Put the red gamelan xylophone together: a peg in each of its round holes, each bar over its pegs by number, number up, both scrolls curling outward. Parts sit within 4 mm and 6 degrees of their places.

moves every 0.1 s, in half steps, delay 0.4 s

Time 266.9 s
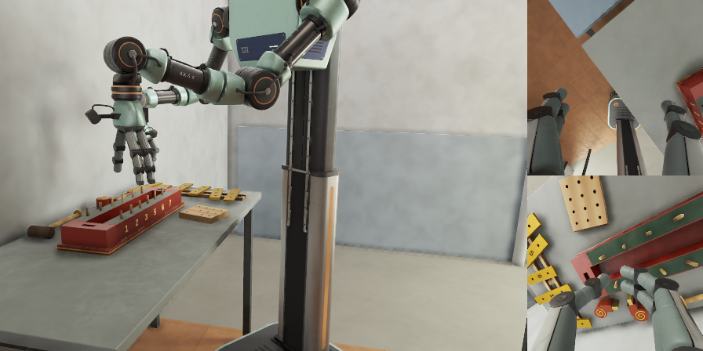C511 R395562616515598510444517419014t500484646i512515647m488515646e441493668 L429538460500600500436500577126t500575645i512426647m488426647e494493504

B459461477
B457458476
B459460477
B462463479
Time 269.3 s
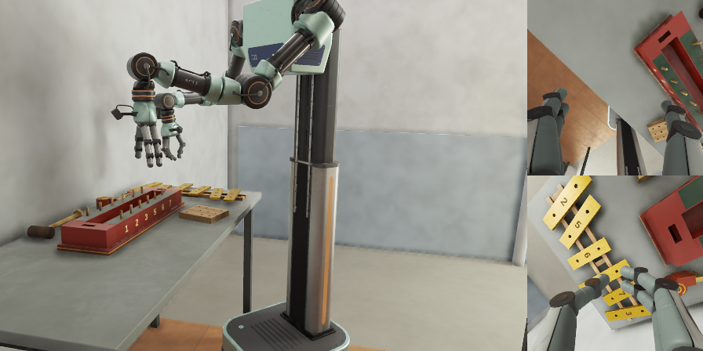C511 R408567678516598508434517427014t500484646i512515647m488515646e460497723 L421543519500600500447500585126t500575645i512426647m488426647e491497554

R504536501e498542499 L504536499e499540498
R504526501e494536505 L504528499e496538499
R504514501e494522505 Le496524499
hold
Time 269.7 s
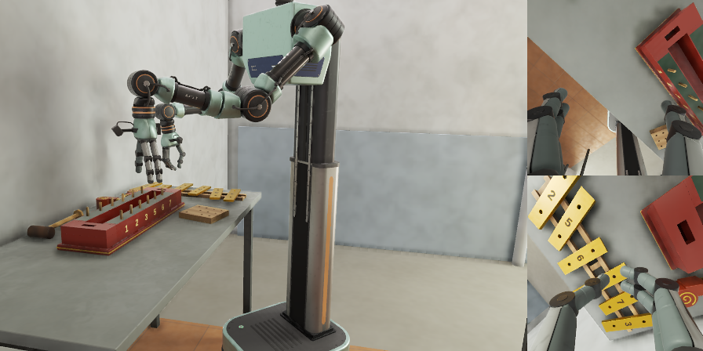C511 R407577678516598508434517427014t500484646i512515647m488515646e460507722 L421553519500600500447500585126t500575645i512426647m488426647e491506554

hold
hold
R502498499
L502500501
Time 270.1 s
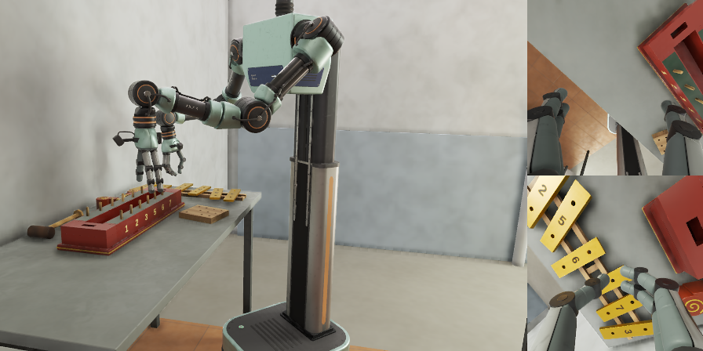C511 R407581678516598508434517427014t500484646i512515647m488515646e459512724 L421556519500600500447500585126t500575645i512426647m488426647e491512554

R502488501500496500500
R499478502500492500500t500497500i500503500m500503500
R491478508498478501500t500488500i500512500m500512500
R483484516496464501500t500482500i500519500m500519501
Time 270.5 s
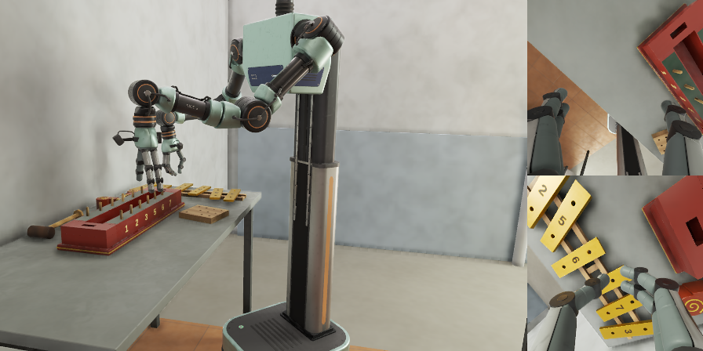C511 R407581678516598508434517427014t500484646i512515647m488515646e459512724 L421557519500600500447500585126t500575645i512426647m488426647e491512554

R469492526494448500500i500515500
R456496537492436500500i500509500m500509500
R446498542490426499500
R438496548489418501500
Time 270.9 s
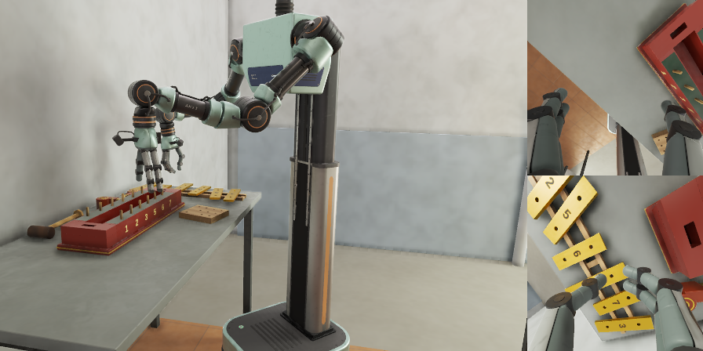C511 R405577680514599509446515417035t500473646i512525647m488525647e457508726 L421557519500600500447500585126t500575645i512426647m488426647e491512554

R435496550489414501500
R437496550491414502500
R440498549489412501500
R445502544489414501500
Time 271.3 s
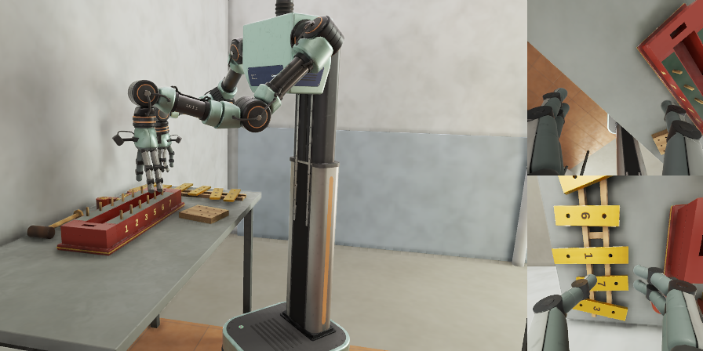C511 R393577689510599508496509400051t500465646i512534647m488534647e451501730 L421557519500600500447500585126t500575645i512426647m488426647e491512554

R448504541489412503500
R456506537491414503500
R466506530491424502500
R472508525494436500500
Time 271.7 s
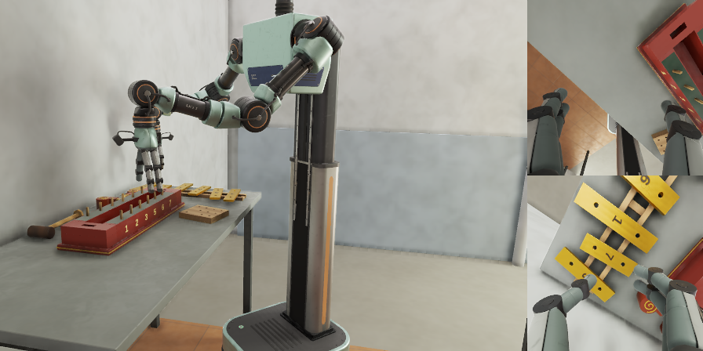C511 R380577699505600505556501417051t500465646i512534647m488534647e446498730 L421557519500600500447500585126t500575645i512426647m488426647e491512554

R469518526496458501500
R464532529498478501500
R473552521499492502500
R486566511
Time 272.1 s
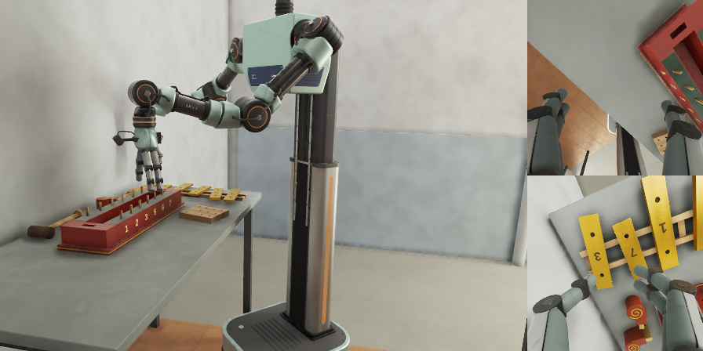C511 R371579706503600500591497459051t500465646i512534647m488534647e443499727 L421557519500600500447500585126t500575645i512426647m488426647e491512554

R497562503
R502544501
R504522499
R504508499
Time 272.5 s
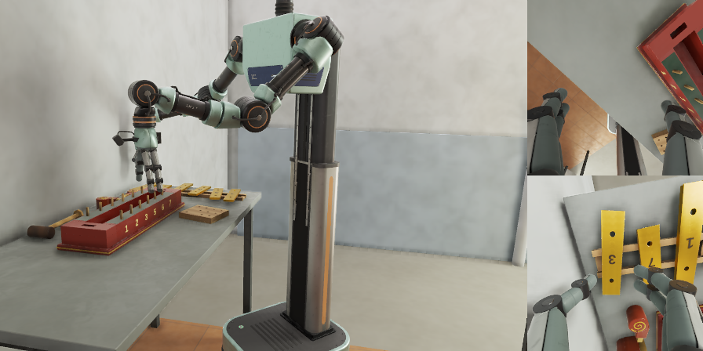C511 R365590711503600498595497468052t500465646i512534647m488534647e439506716 L421557519500600500447500585126t500575645i512426647m488426647e491512554

R502498501
hold
hold
hold
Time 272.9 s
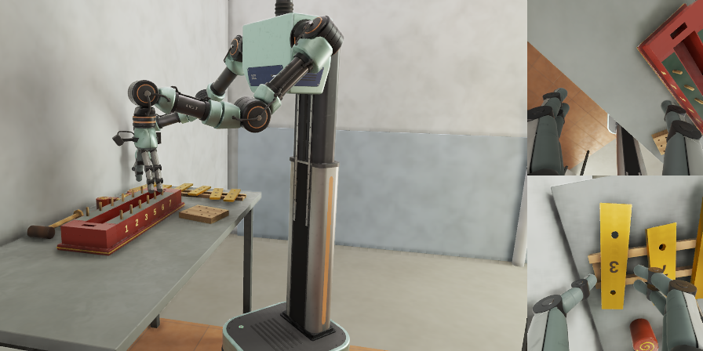C511 R364597711502600499595497468052t500465646i512534647m488534647e437508712 L421557519500600500447500585126t500575645i512426647m488426647e491512554

hold
hold
R504496499
hold
R504496501
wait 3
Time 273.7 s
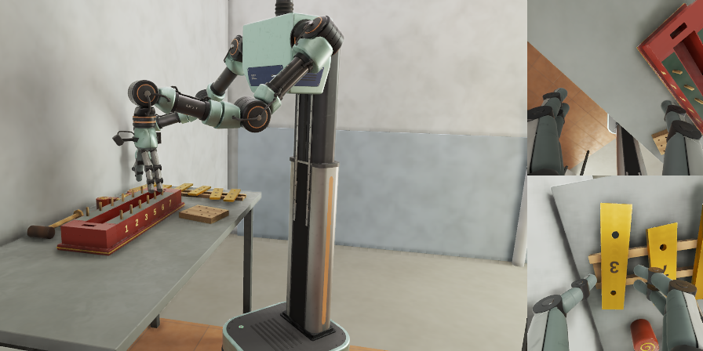C511 R365597711502600499595498468052t500465646i512534647m488534647e438508712 L421557519500600500447500585126t500575645i512426647m488426647e491512554

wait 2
R502510499
R502524499
R501528498
R501522498
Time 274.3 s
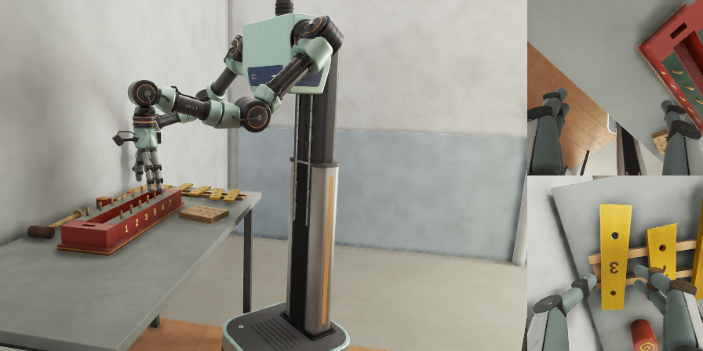C511 R365597711502600499595498468052t500465646i512534647m488534647e438508712 L421557519500600500447500585126t500575645i512426647m488426647e491512554

R502518499
R504516499
R504508501
hold
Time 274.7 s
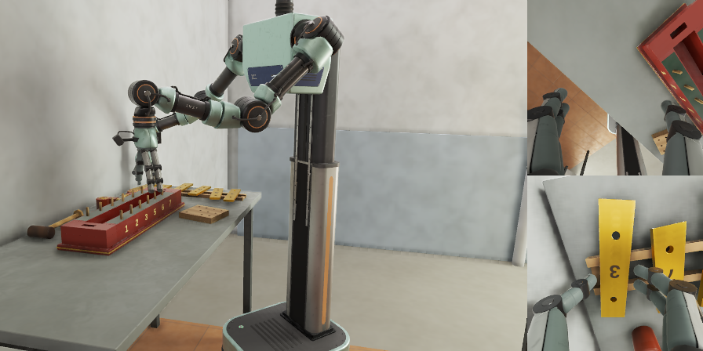C511 R364602711502600499595497468052t500465646i512534647m488534647e435510707 L421557519500600500447500585126t500575645i512426647m488426647e491512554

hold
hold
Rt500506500i500495500m500495500
hold
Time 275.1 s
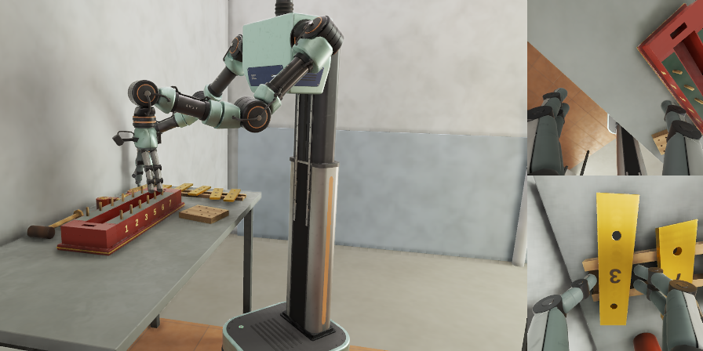C511 R364605711502600499595498468052t500465646i512534647m488534647e434510705 L421557519500600500447500585126t500575645i512426647m488426647e491512554

Rt500506500i500495500m500495500
Rt500503500i500495500m500495500
Rt500500499i500499500m500495500
Rm500495500
Rt500511497i500493498m500494498
R502498499t500521494i500486496m500488496
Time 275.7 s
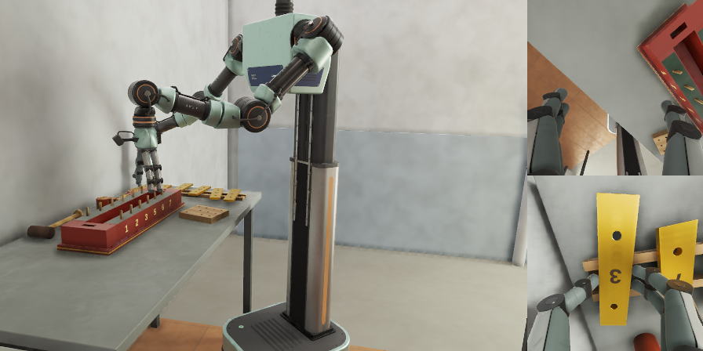C511 R364605711502600499595498468042t500470646i512530647m488529647e434510705 L421557519500600500447500585126t500575645i512426647m488426647e491512554

Rt500528490i500480494m500482494
hold
Rt500525491
hold
hold
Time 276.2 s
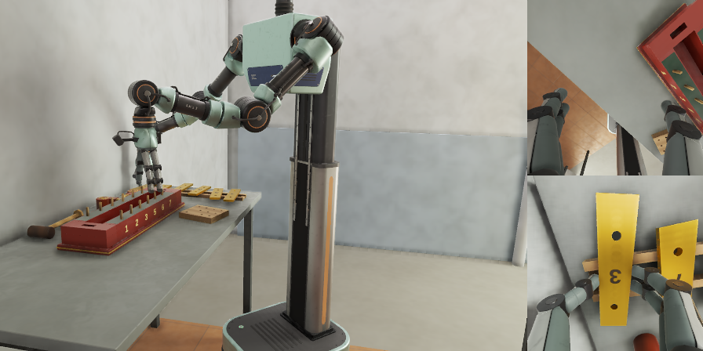C511 R364605711502600499595498468038t500472645i512528646m488527646e434510705 L421557519500600500447500585126t500575645i512426647m488426647e491512554

R504482499
R504468499
R499452502
R501436502
R502420501
R503412497500502500500
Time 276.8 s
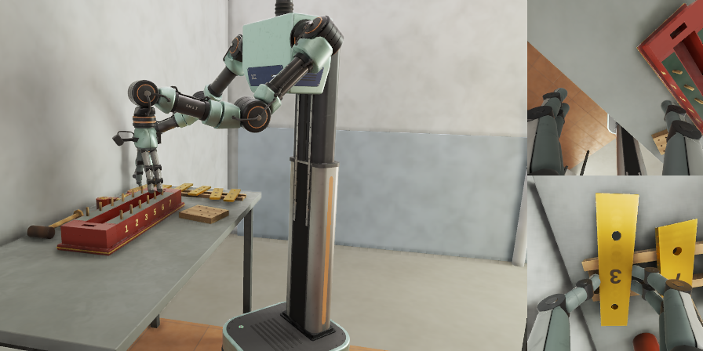C511 R365604711503600499595497468038t500472645i512528646m488527646e436510707 L421557519500600500447500585126t500575645i512426647m488426647e491512554

R504412487500510500500
R507418471500518500500
R512438447500526500500
R514456425500532500500
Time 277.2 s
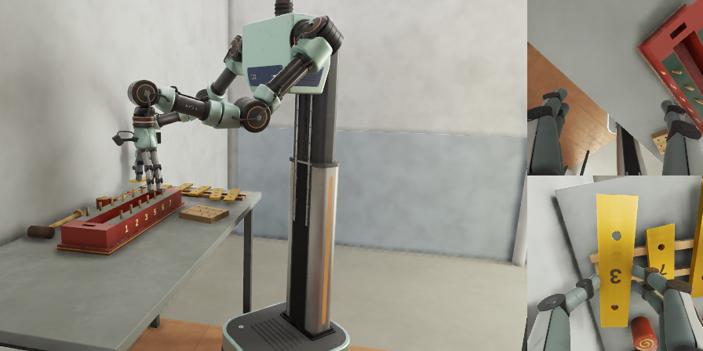C511 R364591711502600499595498468038t500472645i512528646m488527646e439505718 L421557519500600500447500585126t500575645i512426647m488426647e491512554

R518474405500534500500
R519486395498534499500
R520492391498534499500
R519494393500532500500
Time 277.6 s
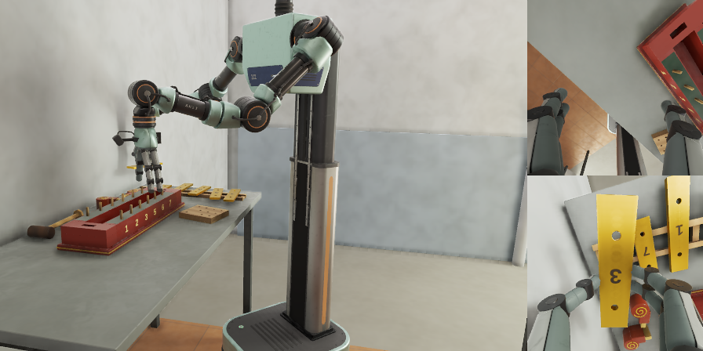C511 R366577703502600499589498454038t500472645i512528646m488527646e440501723 L421557519500600500447500585126t500575645i512426647m488426647e491512554

R520494391500532500500
R520494391500532500500
R519494393500530500500 L504498499
R520494391500530500500
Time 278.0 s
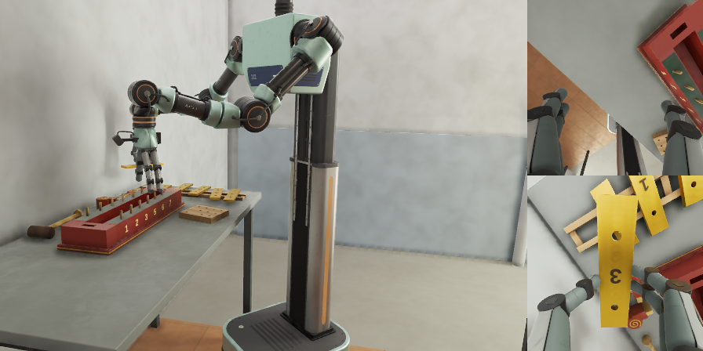C511 R369575681502600498575498434038t500472645i512528646m488527646e441511712 L421557519500600500447500585126t500575645i512426647m488426647e491512554

R521494389500532500500
R520494391500532500500
R519494393500530500500
R520494391498530499500
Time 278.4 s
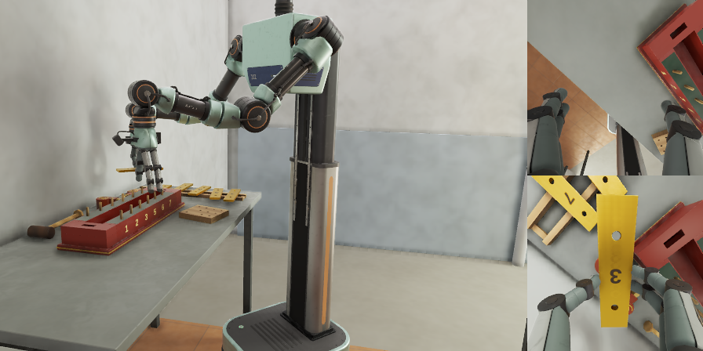C511 R372575658501600498558498418038t500472645i512528646m488527646e443521693 L421557519500600500447500585126t500575645i512426647m488426647e491512554

R519494393498530499500
R519494393500530500500
R519494395500530500500
R520494391499532502500
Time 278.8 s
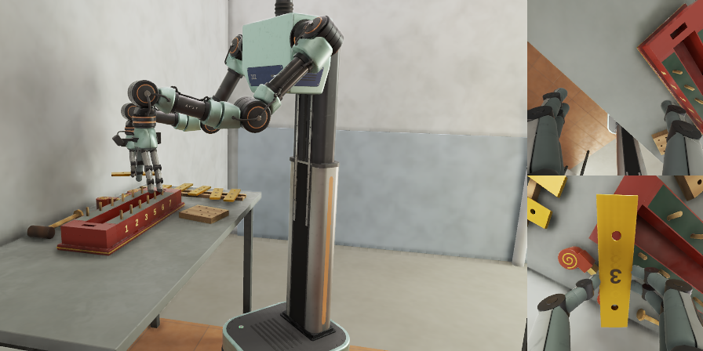C511 R375575635501600498537498407038t500472645i512528646m488527646e445526672 L421557519500600500447500585126t500575645i512426647m488426647e491512555

R519494393499530502500
R518496397500530500500
R516498413500528500500
R515502427499526502500
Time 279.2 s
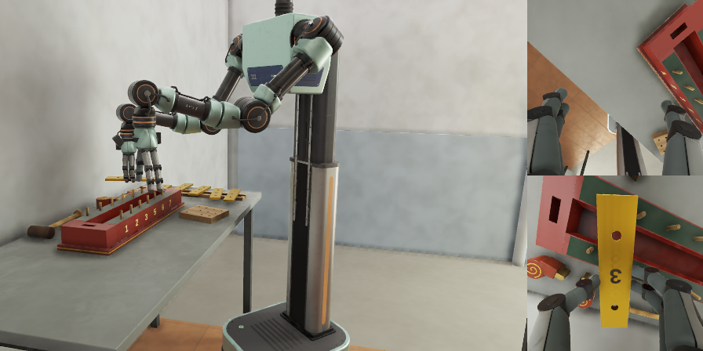C511 R379575611501600498515497401038t500472645i512528646m488527646e447524652 L421557519500600500447500585126t500575645i512426647m488426647e491512555

R512508445498518501500
R510512461498510499500
R505514476
R504516487500502500500
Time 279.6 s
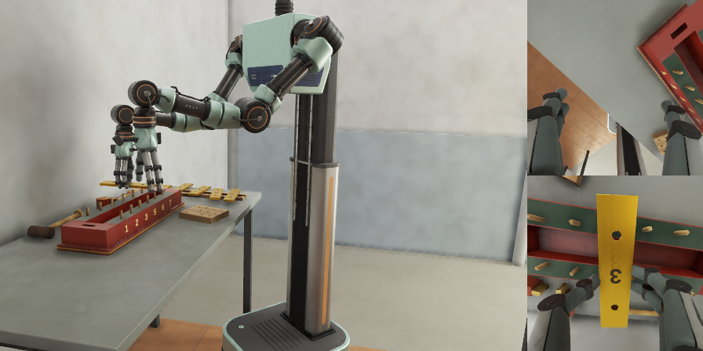C511 R382575591500600498493498400038t500472645i512528646m488527646e447518637 L421557518500600500447500585126t500575645i512426647m488426647e491512555

R504510495
R502502499
hold
hold
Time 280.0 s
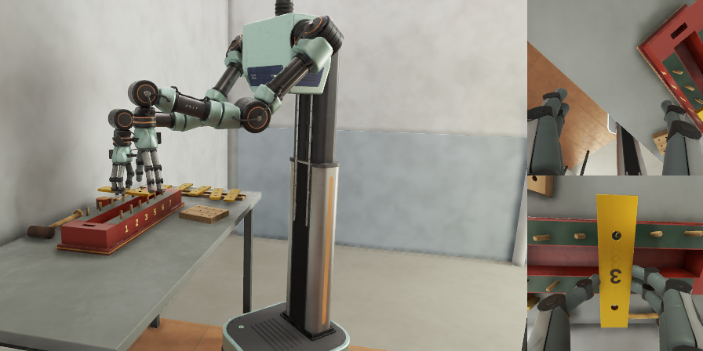C511 R383579583500600498486498401038t500472645i512528646m488527646e446515633 L421557519500600500447500585126t500575645i512426647m488426647e491512555

hold
hold
hold
hold
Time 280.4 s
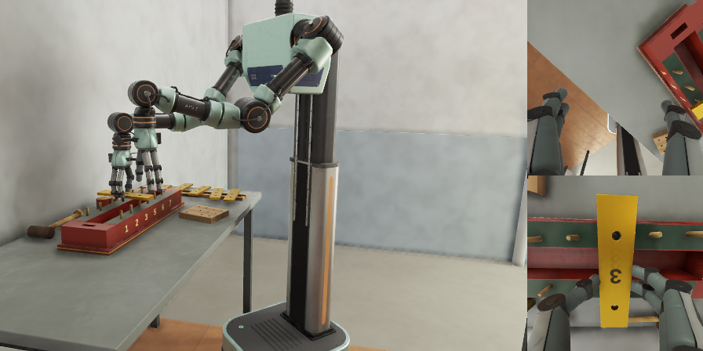C511 R383581582500600498486498401038t500472645i512528646m488527646e446515633 L421557519500600500447500585126t500575645i512426647m488426647e491512555

R503494503
hold
Ri500480494m500481494
R501494502
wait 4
R502496501
R502502501499500498500
R501504502499500496500
R501506502
R502504501
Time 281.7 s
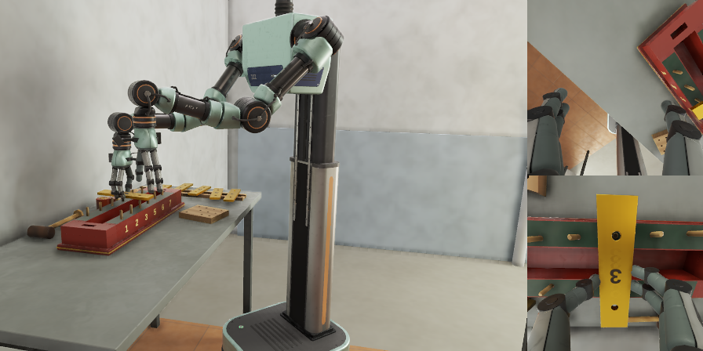C511 R383581582500600498486498401038t500472645i512528646m488527646e446515633 L421557519500600500447500585126t500575645i512426647m488426647e491512555

R504504501
R504504501
R504506501
R502504501
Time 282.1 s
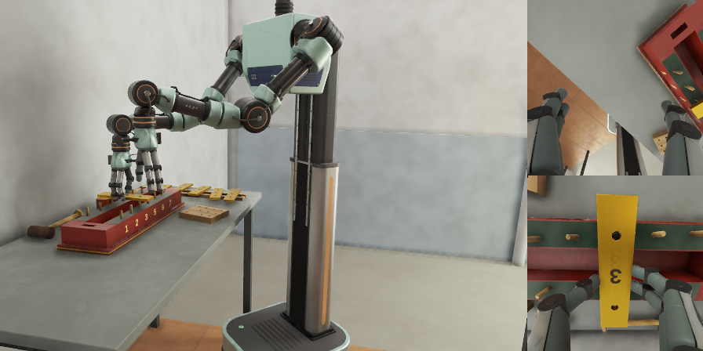C511 R383583582502600498485498401038t500472645i512528646m488527646e444514633 L421557519500600500447500585126t500575645i512426647m488426647e491512555

R501504502
R501506502
R502506501
R502504501
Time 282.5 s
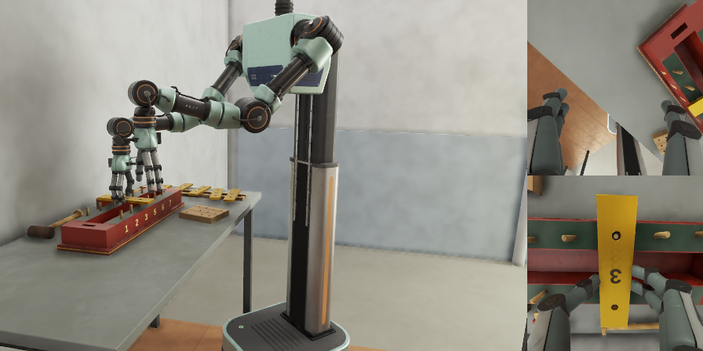C511 R383586582502600498485498401038t500472645i512528646m488527646e444514633 L421557519500600500447500585126t500575645i512426647m488426647e491512555

R504504501
R504504501
R504504501
R503504503
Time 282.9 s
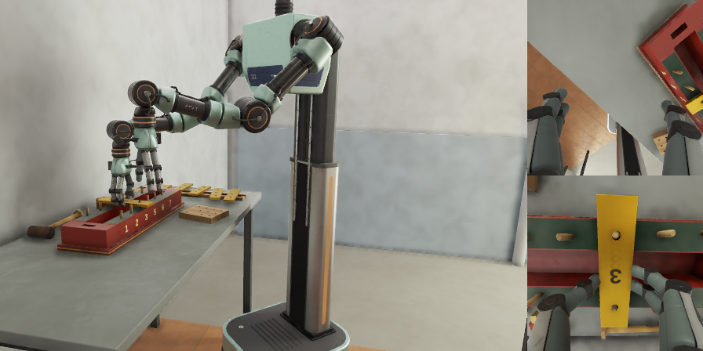C511 R383588582502600498485498401038t500472645i512528646m488527646e443513633 L421557519500600500447500585126t500575645i512426647m488426647e491512555

R503502503
R503500503
hold
hold
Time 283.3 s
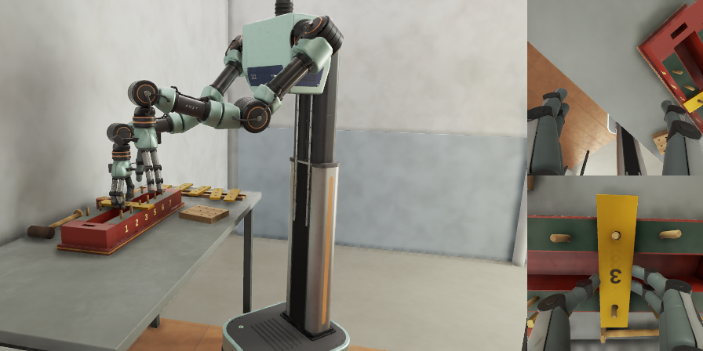C511 R383590582502600498485498401038t500472645i512528646m488527646e442513633 L421557519500600500447500585126t500575645i512426647m488426647e491512555

R502494501
hold
hold
hold
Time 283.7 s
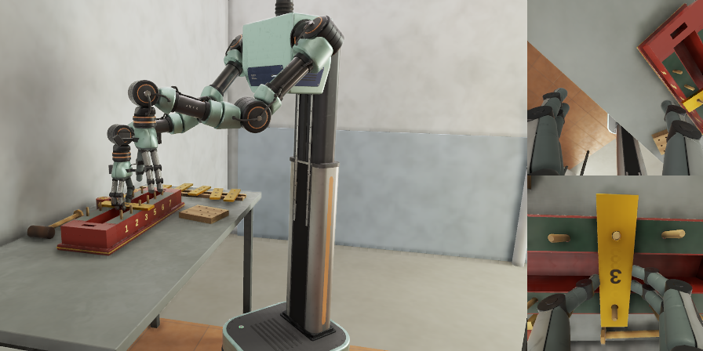C511 R383591583502600497485498401038t500472645i512528646m488527646e442513633 L421557519500600500447500585126t500575645i512426647m488426647e491512555

R503494503
hold
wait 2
R502498501t500517495i500486496m500486496
R502500501t500505499i500496499m500496499
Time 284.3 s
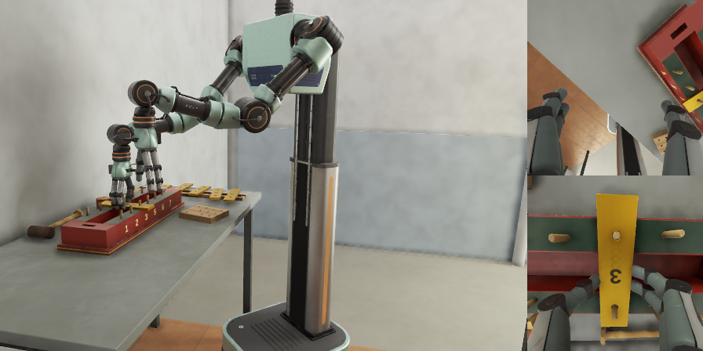C511 R383591583502600497486498401038t500472645i512528646m488527646e443513633 L421557519500600500447500585126t500575645i512426647m488426647e491512555

R504500501t500499500i500501500m500501500
R503502503t500498500i500502500m500502500
Rt500497500i500503500m500503500
Rt500497500i500504500m500504500
hold
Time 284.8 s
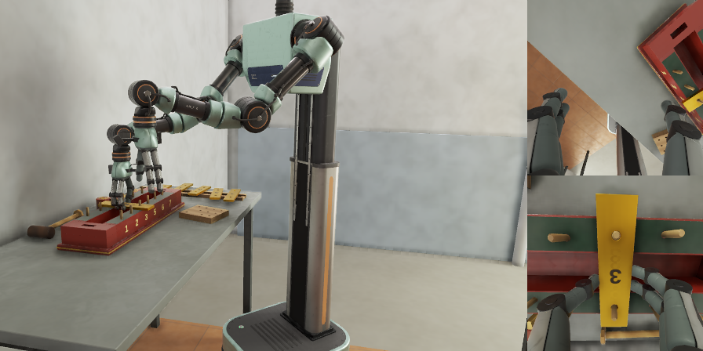C511 R383591582501600497485498401040t500471645i512529646m488528646e442512633 L421557519500600500447500585126t500575645i512426647m488426647e491512555

Rt500498500i500501500m500503500
Rt500498500
R504496501
hold
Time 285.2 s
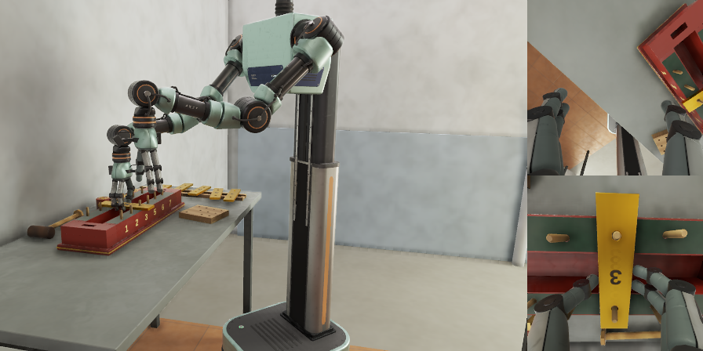C511 R383591583502600497485498401048t500467645i512533646m488532646e442512633 L421557519500600500447500585126t500575645i512426647m488426647e491512555

hold
R501492502
R501480502
R503468505500498500500
R505456512500488500500
R505450526500480500500
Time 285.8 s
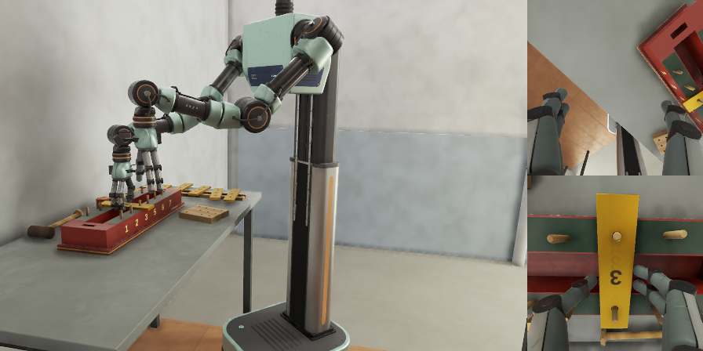C511 R383591583502600498485498401050t500466645i512533646m488533646e442513633 L421557519500600500447500585126t500575645i512426647m488426647e491512555

R502452551500470500500
R502462576500464500500
R502474597500460500500
R502486607500458500500
